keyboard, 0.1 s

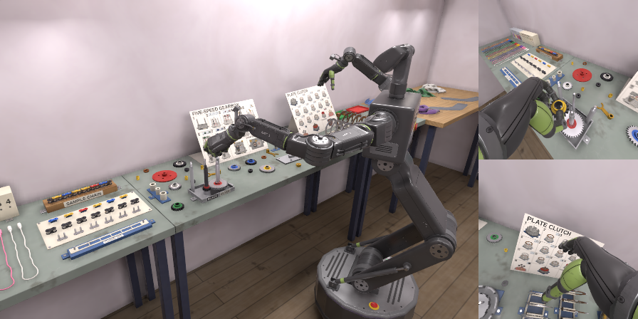R 511 445 1996, -16 98 -8, -47 0 88, 96, tips 15 -12 123, 21 106 124, 4 106 125, -13 107 122, -28 104 102. L -100 571 1302, -8 87 48, 99 0 17, 10, tips 17 -29 106, 18 -64 108, 6 -45 63, -10 -43 56, -22 -42 51. Base. Camera 769, 0 42 91, 100 1 0

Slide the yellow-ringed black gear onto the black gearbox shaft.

L> a12 f7 s1 x10
